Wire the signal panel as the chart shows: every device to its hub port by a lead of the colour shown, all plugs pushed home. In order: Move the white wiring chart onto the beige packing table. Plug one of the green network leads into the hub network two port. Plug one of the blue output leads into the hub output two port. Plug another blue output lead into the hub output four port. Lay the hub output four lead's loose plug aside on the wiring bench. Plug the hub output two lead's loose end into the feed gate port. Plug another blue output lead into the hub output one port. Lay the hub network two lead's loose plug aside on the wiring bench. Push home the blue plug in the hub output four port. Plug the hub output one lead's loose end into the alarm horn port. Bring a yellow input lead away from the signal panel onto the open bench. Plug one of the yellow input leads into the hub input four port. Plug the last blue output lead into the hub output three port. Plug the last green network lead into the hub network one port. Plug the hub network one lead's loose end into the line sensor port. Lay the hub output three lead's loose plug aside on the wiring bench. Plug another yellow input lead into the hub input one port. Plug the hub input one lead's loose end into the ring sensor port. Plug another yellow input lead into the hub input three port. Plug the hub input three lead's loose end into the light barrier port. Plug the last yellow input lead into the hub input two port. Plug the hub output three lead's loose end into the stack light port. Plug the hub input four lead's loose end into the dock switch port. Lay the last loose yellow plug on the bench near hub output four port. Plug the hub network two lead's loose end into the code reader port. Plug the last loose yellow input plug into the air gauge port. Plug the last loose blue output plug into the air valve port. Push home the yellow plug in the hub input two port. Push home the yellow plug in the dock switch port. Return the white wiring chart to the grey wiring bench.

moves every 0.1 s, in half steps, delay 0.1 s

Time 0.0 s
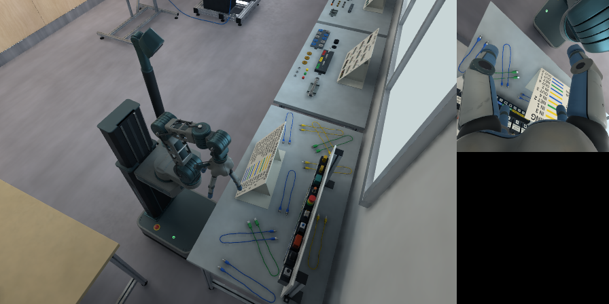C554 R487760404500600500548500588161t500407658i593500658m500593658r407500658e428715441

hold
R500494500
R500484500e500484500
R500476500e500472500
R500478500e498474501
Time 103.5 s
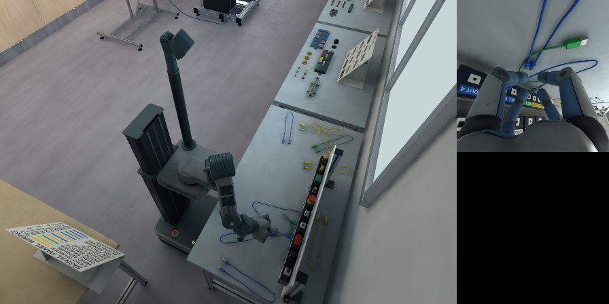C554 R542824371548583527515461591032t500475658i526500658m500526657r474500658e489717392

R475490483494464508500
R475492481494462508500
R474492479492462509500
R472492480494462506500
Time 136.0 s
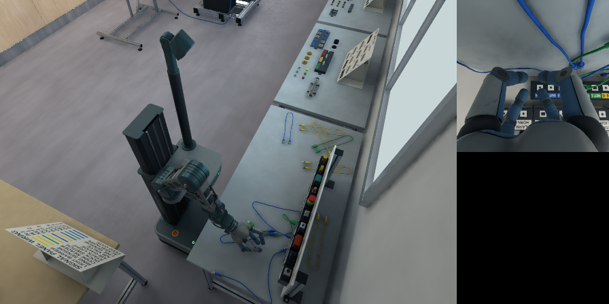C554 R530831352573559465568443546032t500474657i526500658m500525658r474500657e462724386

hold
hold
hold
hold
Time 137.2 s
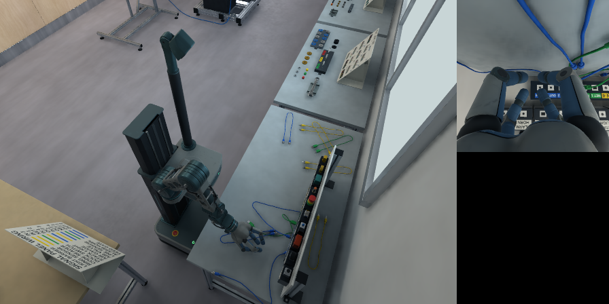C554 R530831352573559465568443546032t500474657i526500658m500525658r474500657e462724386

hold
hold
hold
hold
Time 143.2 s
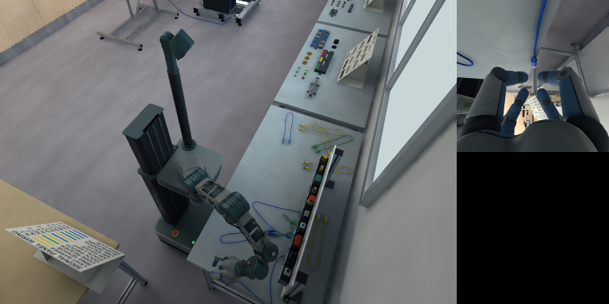C554 R482829324437577514432454443032t500474657i526500658m500525658r474500657e501745363

R496516499501500508500
R491530497504498518500
R493536498504498520500
R494524502502498512500e544554500
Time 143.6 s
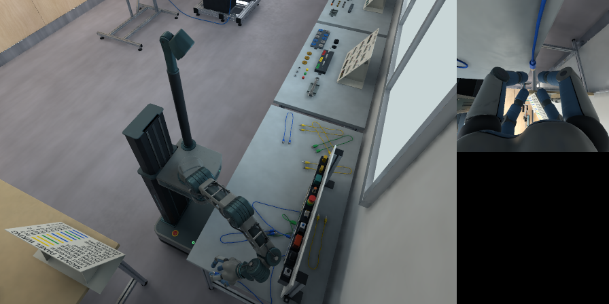C554 R481833323432571515436451441032t500474657i526500658m500525658r474500657e505752361

R494510502e525518506
R501502504501498502500e509506503
hold
hold
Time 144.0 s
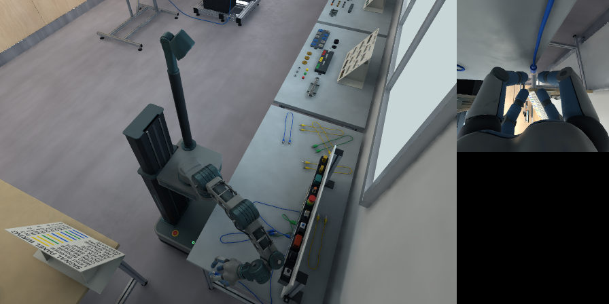C554 R480835324429569515438449440032t500474657i526500658m500525658r474500657e511759362

R494506496497500497500
R493514498497500491500
R494518502
R501516502
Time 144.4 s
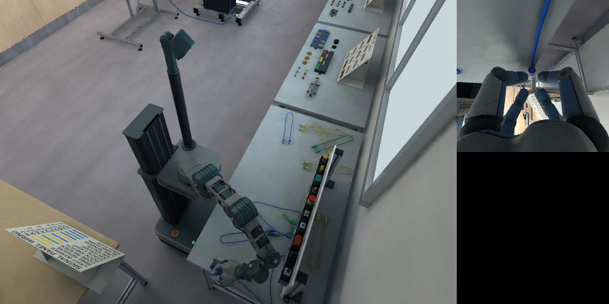C554 R479837323431571514436450441032t500474657i526500658m500525658r474500657e509755362

R502512499
R499508498t500505500i494500500m500495500r505500500
R502506499
R504506499i494500500m500495500r505500500
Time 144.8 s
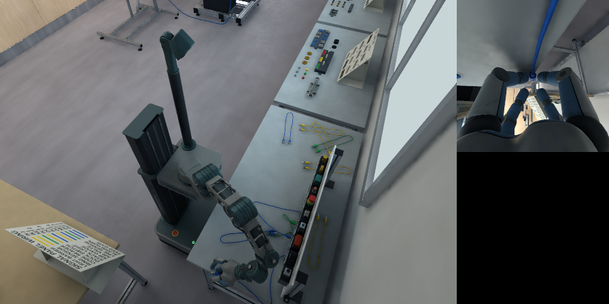C554 R479840324432572514436450441027t500477657i524500658m500524658r476500657e509754362

R504506499t500504501m500495500r505500500
R504506499t500499500i496500498m500497499r502500499
Rt500502499i492500496m500494497r506500497
Ri490500495m500494496
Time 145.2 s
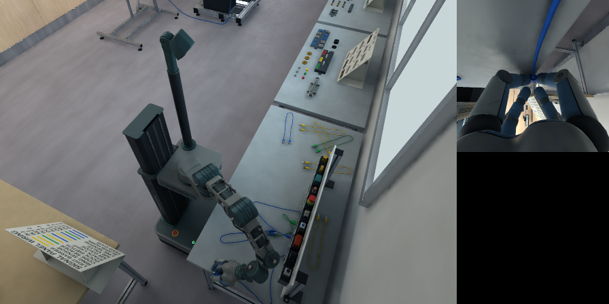C554 R480840323432572514436450441018t500482656i521500658m500518657r481500657e509755362

R502504499i492500496
Rm500498499
hold
hold
R502496499
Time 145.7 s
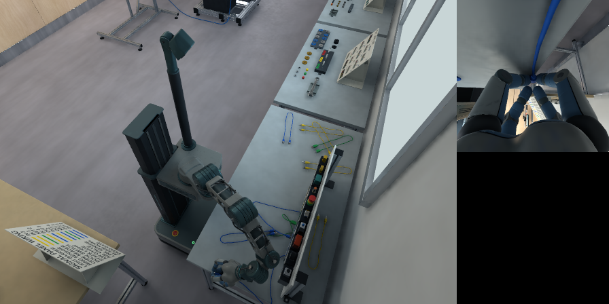C554 R480841323432572514436450441012t500482656i521500657m500514654r485500655e509755362

R502486499
R503474503500494500500t500501499i493501497m500501500r499500500
R509464508500486500500t500500499i496501498m500503501r498500501
R517460513501476502500
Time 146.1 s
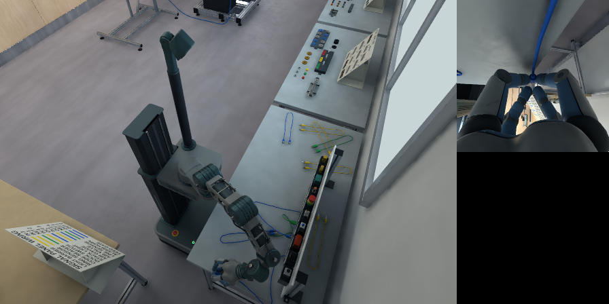C554 R480837324431572512438451439015t500480657i520500657m500514654r485500655e509753363

R523460518499466504500r498500501
R528462520499462504500t500502500i497500499
R530464522499462504500
R531466523499462504500
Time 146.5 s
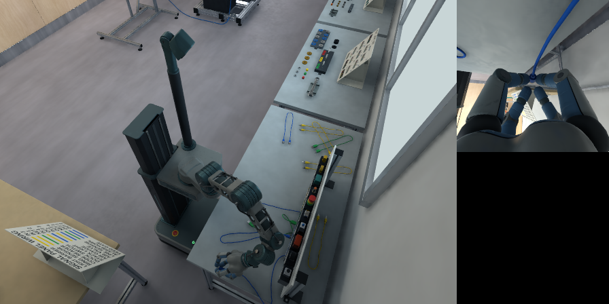C554 R485829327429570494456449426018t500479657i520500657m500516655r483500656e513741373

R532468525499462504500e506452555
R534470527499462504500e503456554
R534472527499462504500
R537474528499462504500i495500498
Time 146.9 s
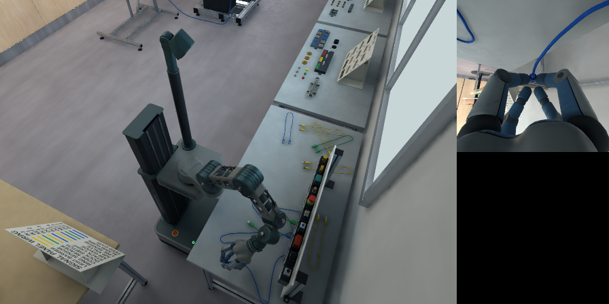C554 R492822331431568473480448417018t500480657i520500657m500516655r483500656e514730385

R537474530499462504500
R537476530499462503500
R537478530499462503500
R537480530497462503500
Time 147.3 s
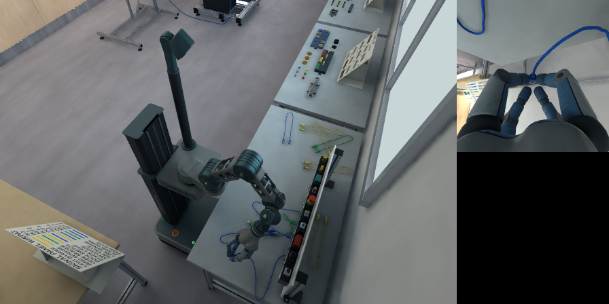C554 R501816337440566454506447416018t500480657i520500657m500516655r483500656e514723397

R539482529497462503500
R540484531497462503500
R540484531497464503500
R540486531499464503500
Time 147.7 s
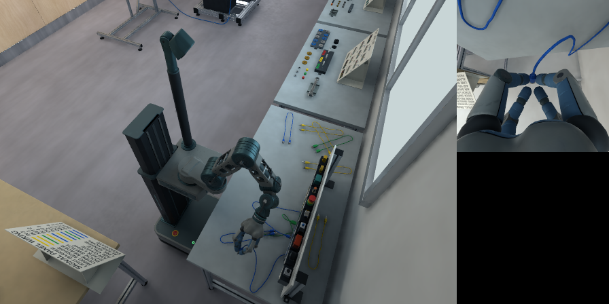C554 R509813343455563437531445422018t500480657i520500657m500516655r483500656e512718409

R539488529499462503500
R540488531496460501500
R537490530496462501500
R532492525498470501500
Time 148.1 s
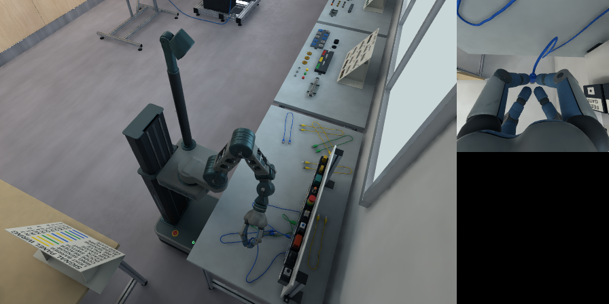C554 R519810350474561425552444436018t500480657i520500657m500516655r483500656e509714418

R525496517498478501500
R522498516498480501500e482498502
R523496518498478501500e469500489
R525496519497472499500e463502489
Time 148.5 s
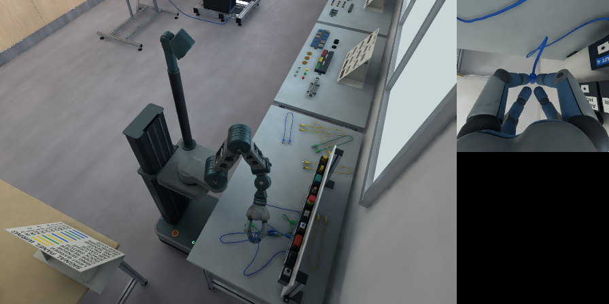C554 R525809354487560421563444447018t500480657i520500657m500516655r483500656e506713421

R534498527497466499500e463502496
R540498531496462501500t500502499m500499500r501500500e466504499
R540498531496462501500t500503499i495500498r501500499e470504499
R539502529497462499500t500504498i494500497m500497499r503500498e472506499
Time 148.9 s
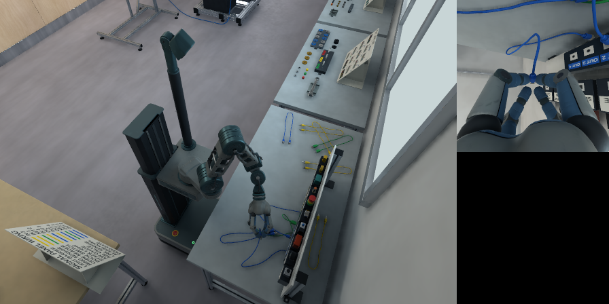C554 R533808359507557418575443466017t500480657i520500657m500516655r483500656e498713420

R542504530497462499500i493500497m500497499e477506501
R542504530497460499500r502500499e479506501
R542506530497460499500t500503499m500499500r501500500e478504499
R539508529497462499500m500499500r501500500e479508494
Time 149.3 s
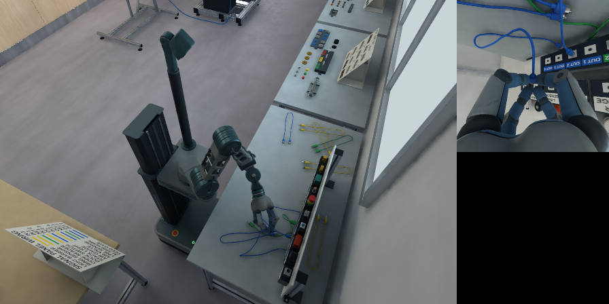C554 R543809366531555423581442490014t500480656i519500657m500513654r486500654e493714421

R541510529497462497500
R541510529499460496500e481510494
R541514529499460498500e479512486
R540514525497460497500e478518484
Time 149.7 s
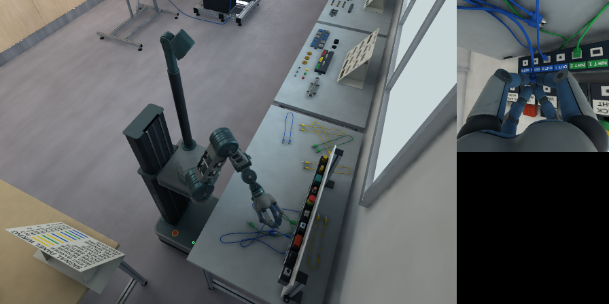C554 R552811373552553434579440514014t500480657i519500657m500513654r486500654e490716420

R540516527497460497500e484520484
R540518527499460496500e491516480
R542522524499462496500e499516477
R543526522499466498500e511516477
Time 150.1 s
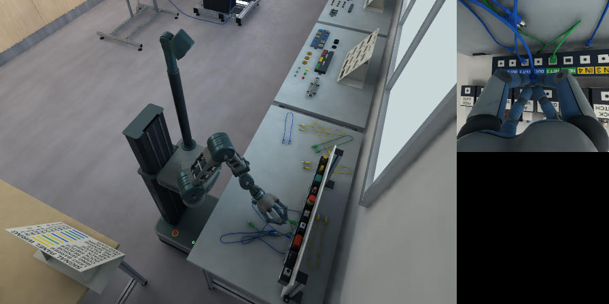C554 R561815379570551450570440537014t500480657i519500657m500513654r486500654e487720417

R543528522499470498500
R539532516501482497500
R530530509
R516518505
